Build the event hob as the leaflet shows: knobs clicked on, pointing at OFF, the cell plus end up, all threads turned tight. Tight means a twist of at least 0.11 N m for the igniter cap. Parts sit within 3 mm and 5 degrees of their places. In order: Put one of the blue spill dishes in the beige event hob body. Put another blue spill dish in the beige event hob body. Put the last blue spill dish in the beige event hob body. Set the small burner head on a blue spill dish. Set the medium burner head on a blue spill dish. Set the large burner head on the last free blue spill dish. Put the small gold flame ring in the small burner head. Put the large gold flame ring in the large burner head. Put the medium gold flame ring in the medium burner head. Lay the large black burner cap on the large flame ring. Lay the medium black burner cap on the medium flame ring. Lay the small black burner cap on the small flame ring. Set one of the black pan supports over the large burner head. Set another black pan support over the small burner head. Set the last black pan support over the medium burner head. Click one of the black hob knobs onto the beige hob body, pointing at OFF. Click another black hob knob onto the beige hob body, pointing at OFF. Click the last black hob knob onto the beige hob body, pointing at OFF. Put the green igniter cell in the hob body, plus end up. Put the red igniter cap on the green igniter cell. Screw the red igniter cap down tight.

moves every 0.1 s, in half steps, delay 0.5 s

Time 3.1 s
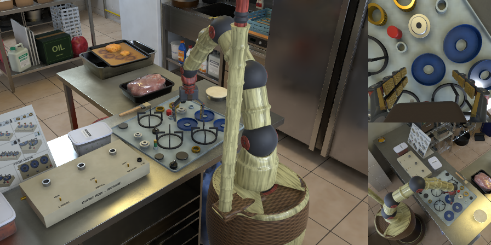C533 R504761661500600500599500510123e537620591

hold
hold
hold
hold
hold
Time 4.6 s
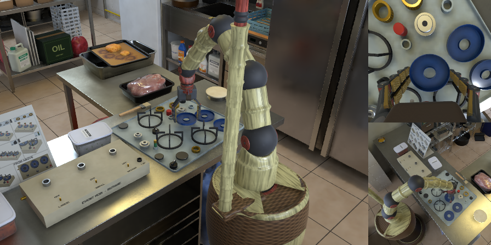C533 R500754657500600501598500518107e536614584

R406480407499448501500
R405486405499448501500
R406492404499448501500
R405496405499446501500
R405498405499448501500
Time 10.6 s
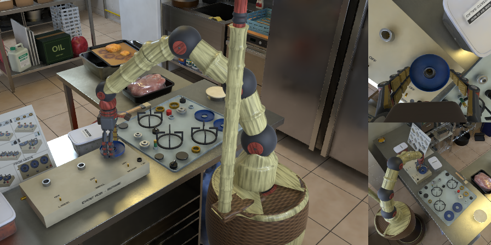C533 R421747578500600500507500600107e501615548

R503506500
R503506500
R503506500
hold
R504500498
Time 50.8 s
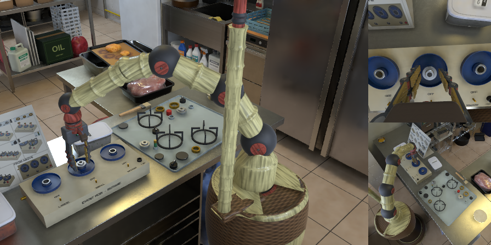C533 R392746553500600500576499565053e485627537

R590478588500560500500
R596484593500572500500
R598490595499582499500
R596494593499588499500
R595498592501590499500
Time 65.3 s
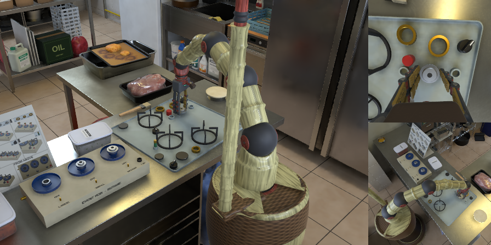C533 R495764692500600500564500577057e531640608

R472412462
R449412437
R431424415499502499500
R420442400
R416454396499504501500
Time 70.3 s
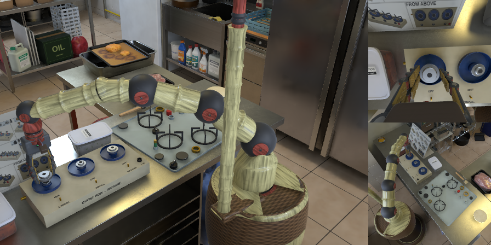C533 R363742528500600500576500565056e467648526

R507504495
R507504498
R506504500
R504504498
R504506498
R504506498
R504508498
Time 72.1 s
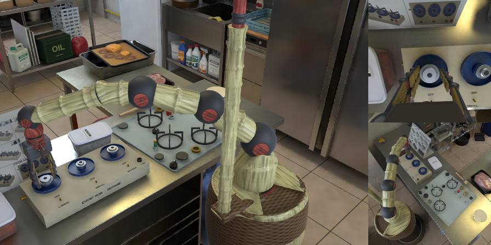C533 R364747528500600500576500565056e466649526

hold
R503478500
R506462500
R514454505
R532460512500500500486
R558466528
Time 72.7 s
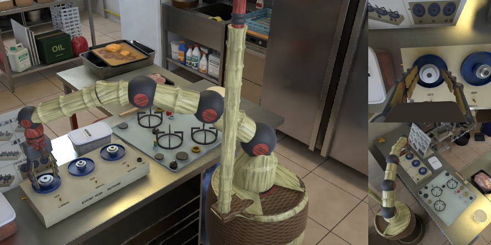C533 R364747528500600500576500565069e467649526

R586472541
R610478554
R620480558
R623486560
R624490559
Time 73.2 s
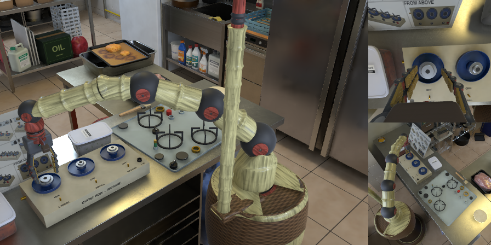C533 R367739529500600500576500566069e472640527

R626492560
R624492562
R624492562
R624494562
R626496560
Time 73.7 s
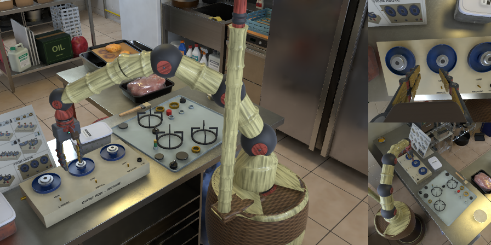C533 R394735544499600500576501565055e493619533

R624496562
R624496562
R624498562
R624500562
R624502562
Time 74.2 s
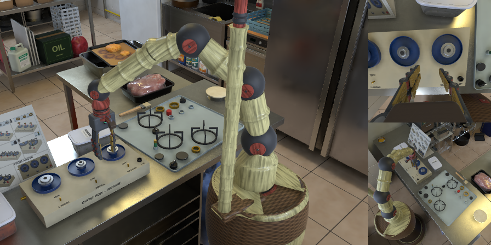C533 R425735559499600500576501566055e513606538

R624504562
R624508562
R621510562
R621516562
R621522562
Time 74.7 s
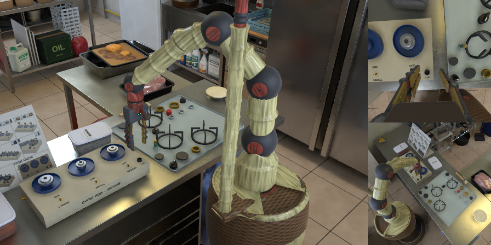C533 R455735575499600499576501566055e532599540

R620528561
R615540557503502497500
R605552553
R580562542503500497500
R556564528
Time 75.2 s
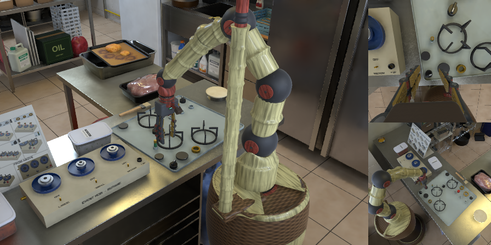C533 R486738591499600499576502566055e545597542

R529552515
R513536506
R503516503
hold
hold
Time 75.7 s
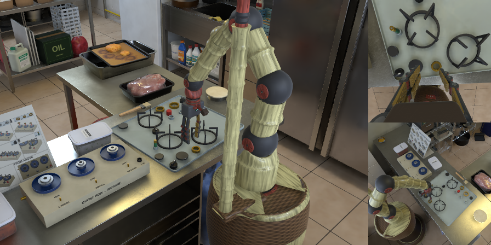C533 R510751603499600499576501565055e548600551

hold
hold
hold
R500498500
hold
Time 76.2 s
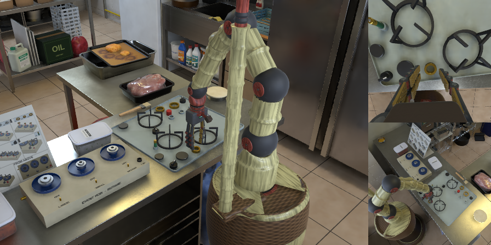C533 R512758605500600500576500565055e546602555

R501498499
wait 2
R504506501
R506516502
R506526502
R503528503500500500477
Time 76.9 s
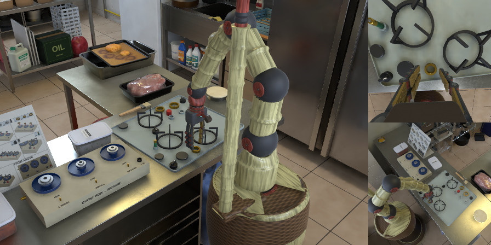C533 R512758605500600500576500565055e546603555

R503524500
R503516497
R503506497
hold
hold
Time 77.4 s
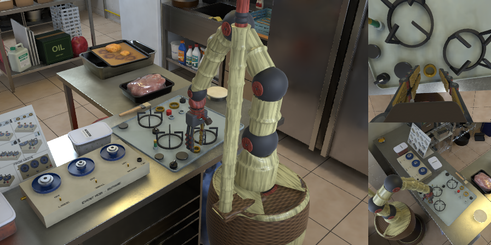C533 R513763605500600500576500565055e544605559

hold
hold
hold
hold
hold
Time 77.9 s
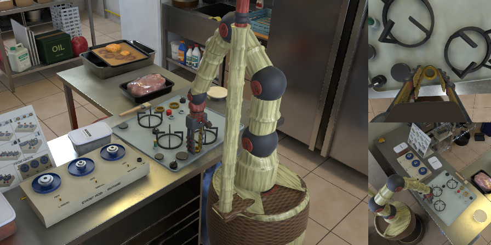C533 R513766605500600500576500565041e543606560

R501480499
R499458499
R485430492
R469412483
R440406474
R416414463
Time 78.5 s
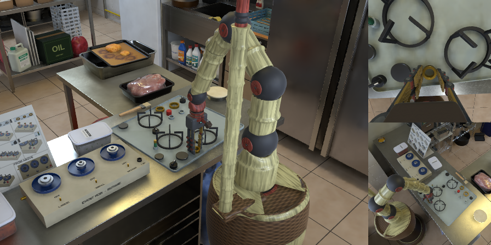C533 R513765605500600500576500565040e543606559

R395432455
R385448452
R379462449
R379472446
R379480446
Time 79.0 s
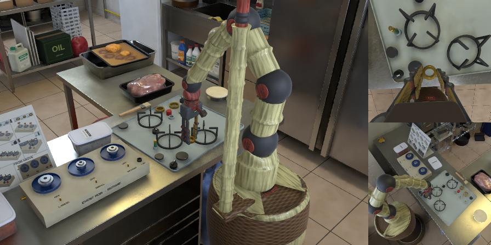C533 R502745600501600501576499565040e547598546

R379486446
R376490447
R375492445
R378496445
R378498445
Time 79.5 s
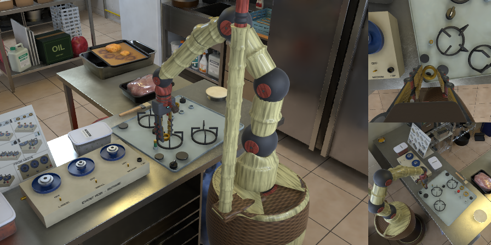C533 R472736587501600501576498565040e537598543

R378498445
R378498445
R376498447
R376500447
R381502448
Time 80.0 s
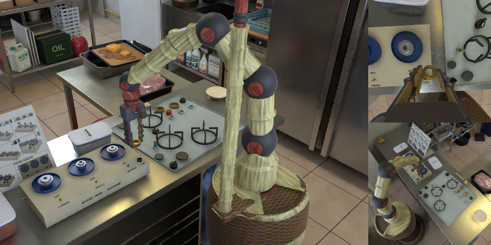C533 R441735574501600501576499565040e519604542

R389504450
R407506458
R427506468
R455508479
R477508487
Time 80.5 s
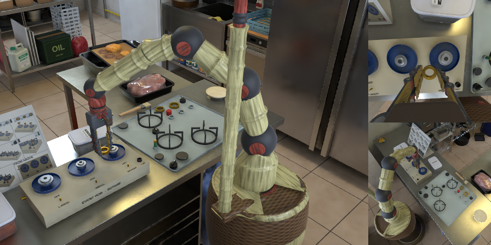C533 R410736560502600500576498565040e499615539

R494506495
hold
hold
hold
hold
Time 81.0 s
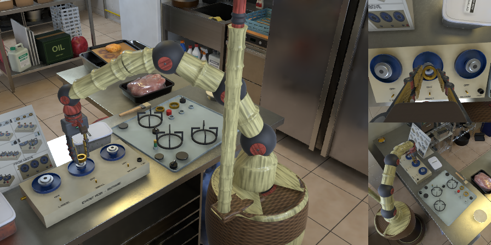C533 R393739552501600500576499565040e488624537

hold
hold
hold
hold
R504494498
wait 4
R504498501
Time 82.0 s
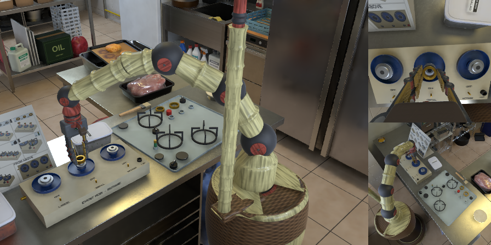C533 R393739552500600500576500565040e487624537

R503502503
R503504503
R503506500
R503506500
R504506498
R503504500
R504504498
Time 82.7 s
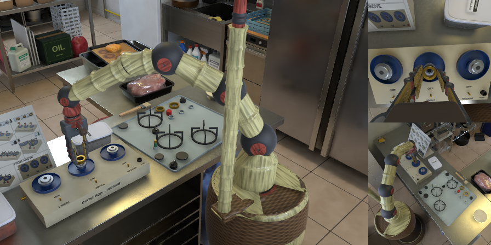C533 R393740553501600500576499565040e487624537

hold
hold
hold
R503496500499500501513
hold
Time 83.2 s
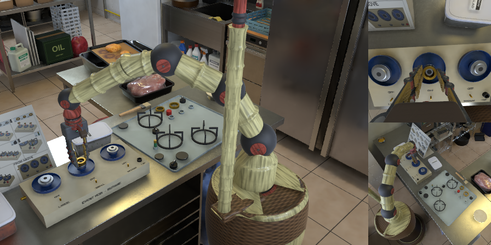C533 R393743553500600500576500565040e486625537

hold
hold
hold
hold
hold
hold
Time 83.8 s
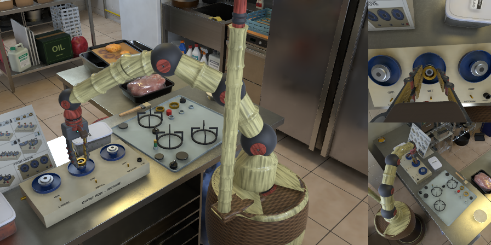C533 R393743553500600500576500565044e486625537

R504480498
R506466502
R516460522
R533468548500502500518
R550472579500504500500
R564476602500508500500
R575482617501508499500
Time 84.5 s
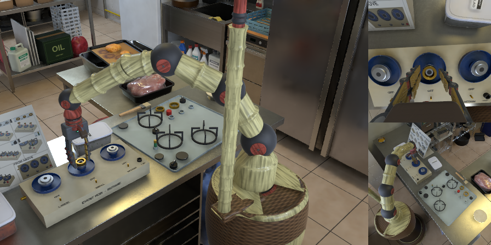C533 R393741553500600500576500565053e487624537

R578486620501510499500
R575488620501510499500
R575492620501512499500
R577492621501512499500
R580494621501512499500
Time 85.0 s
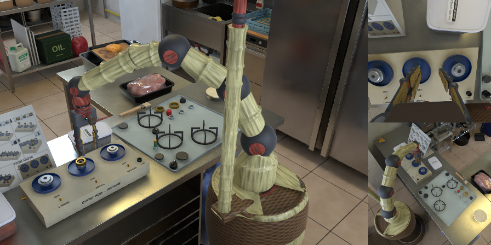C533 R403734570499600499578501562058e496618545

R577494621501514499500
R577494621503514500500
R576494623503514500500
R577496621503514500500
R577498621501514499500
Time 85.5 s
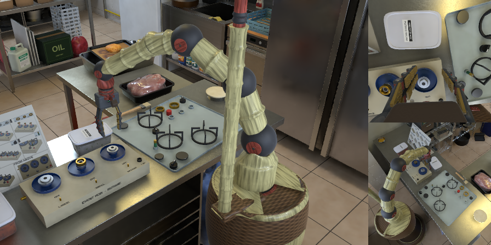C533 R421733601500600499584501555072e506615558

R578500620501514499500
R577500621501514499500
R577502621503514500500
R575504620503514500500
R575508620503514500500
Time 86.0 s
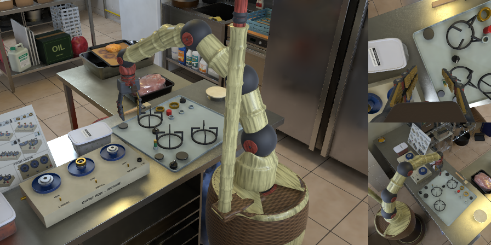C533 R440732632499600500590501544071e513617572

R575514620501514499500
R575518620501512499500
R577526619500512500500
R574530616501510501500
R572544612503510500500
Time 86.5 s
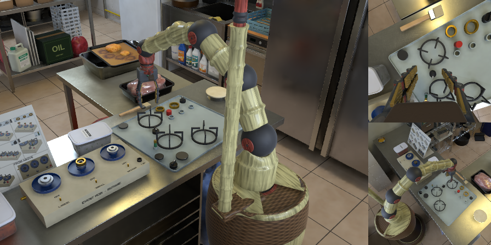C533 R458734663500600500594500533072e519624588

R564556602503508500500
R549570578503506500500
R533572550503504500500
R517556523
R506538505
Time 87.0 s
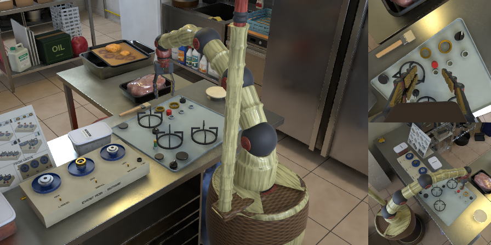C533 R476740693500600499597501523072e525640607

R500516497
hold
hold
hold
hold
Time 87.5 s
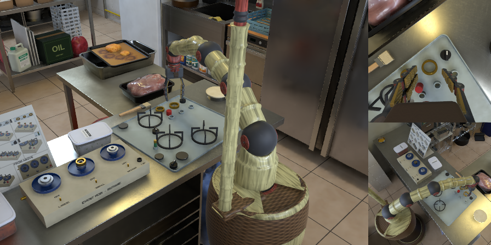C533 R486757709500600499598500519071e527655617

R498498496
R497498495
hold
hold
hold
R501504496
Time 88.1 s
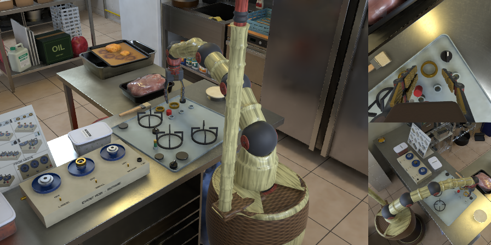C533 R485758709500600500598500519071e527656617

R500514494
R498524493
R498528496500500500477
R500524497
R501514499
R501502499
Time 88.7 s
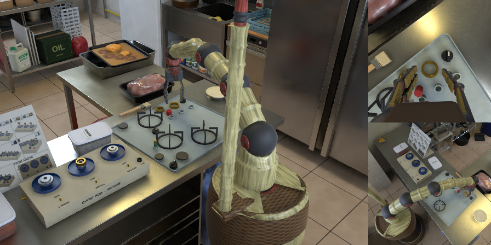C533 R485759708500600500598500519071e526656617

hold
hold
hold
hold
hold
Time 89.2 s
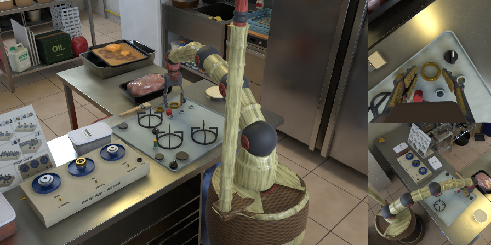C533 R484765708500600500598500519069e526659618

hold
hold
R500478494
R497456492
R486420477501498501500
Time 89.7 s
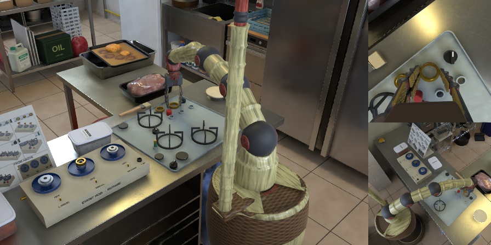C533 R485765708500600500598500519057e526659618

R473402452500496500500
R453398426500494500500
R439414406499494499500
R427434393499492499500
R424448387499492499500
R422458383499492499500
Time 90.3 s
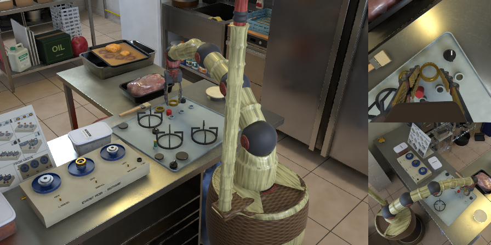C533 R483756706499600500598501520056e525649613

R420464382497490500500
R420472379497490500500
R422476380499490501500
R422480380499490501500
R422484380499488501500
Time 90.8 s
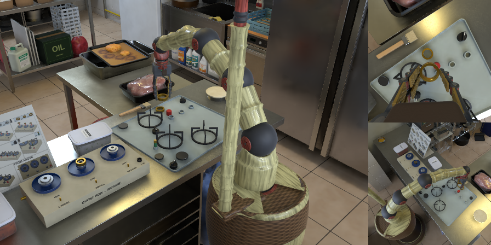C533 R466738681500600501597500526056e520630595

R420488379497488500500
R420490379497488500500
R420490382499488501500
R422492380499488501500
R422494380499488501500
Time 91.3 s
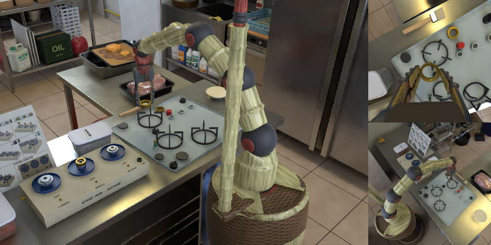C533 R446733651500600501594500534056e513620578

R422496380499488501500
R420496382499488501500
R420496382497488500500
R420496382499488501500
R422500380499488501500
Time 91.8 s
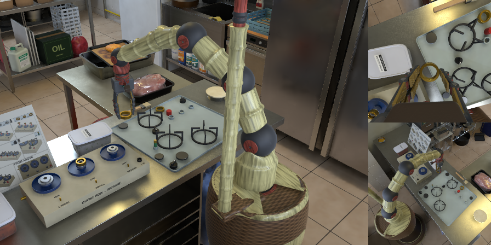C533 R426731621500600501590499544056e505618564

R422498380499490501500
R422498380499490501500
R420500382499490501500
R422502380499490501500
R422502380499492501500
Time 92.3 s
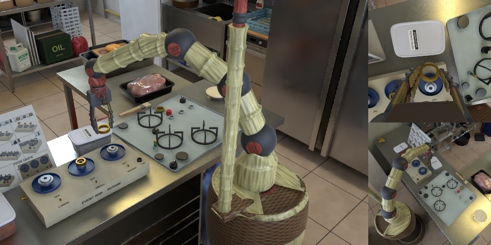C533 R405732591500600501585499553056e494621552

R423502381499492501500
R425506383499492501500
R426508387499492501500
R434512402
R448516422500496503500
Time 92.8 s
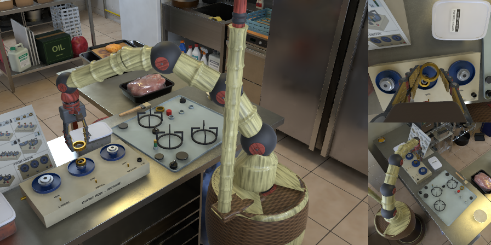C533 R385732560501600501580499560056e482629539

R470518452
R487516475
R499508492
hold
hold
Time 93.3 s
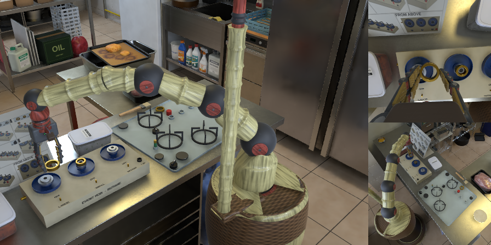C533 R366736533501600501576499564056e469645527

hold
hold
hold
R506494502
R509494502
